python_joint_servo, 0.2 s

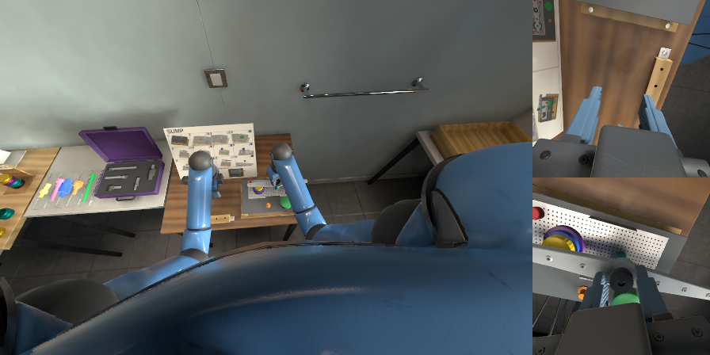R joints -10 4 105 0 -109 -8, 451 -150 150, 0 0 -100, 31 -95 0, 37. L joints -13 7 105 0 -112 -85, 460 126 171, 0 0 -100, -99 15 0, 49. Torso joints 799. Base. Camera 93 -14 905, 45 -10 -89, -22 -98 0
right.servo_j([-0.178, 0.077, 1.828, -0.004, -1.905, -0.134])
right.gripper.move(0.037)
left.servo_j([-0.233, 0.128, 1.833, 0.000, -1.963, -1.486])
left.gripper.move(0.049)
torso.move(0.799)
base.move(0.000, 0.000, 0.000)

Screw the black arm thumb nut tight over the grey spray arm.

right.servo_j([-0.177, 0.082, 1.821, -0.002, -1.910, -0.597])
